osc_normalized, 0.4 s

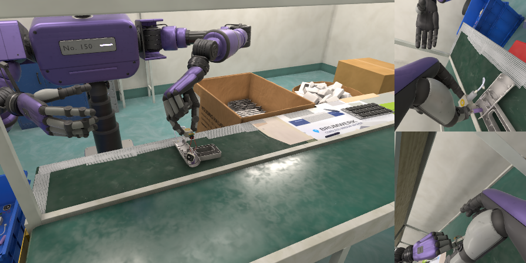R 660 -47 291, 1 100 3, 99 0 -16, 168, tips 26 -18 216, 37 182 218, 7 183 219, -22 184 213, -49 181 180. L 743 302 143, 49 3 -87, -3 100 3, 15, tips 25 -52 217, 28 -106 219, 12 -79 110, -18 -75 98, -39 -73 89. Camera 1619 -10 651, -81 33 -49, 38 92 -1

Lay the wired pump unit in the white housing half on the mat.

[0.000, 0.000, 0.000, 0.000, 0.000, 0.000, -1.00, 0.000, 0.000, 0.000, 0.000, 0.000, 0.000, 0.000, 0.000, 0.000, 0.000, 0.000, 0.000, 0.000, 0.000, 0.000, -0.027, -0.001, -0.342, -0.018, -0.084, -0.017, 1.00, 0.000, 0.000, 0.000, 0.000, 0.000, 0.000, 0.000, 0.000, 0.000, 0.000, 0.000, 0.000, 0.000, 0.000, 0.000]
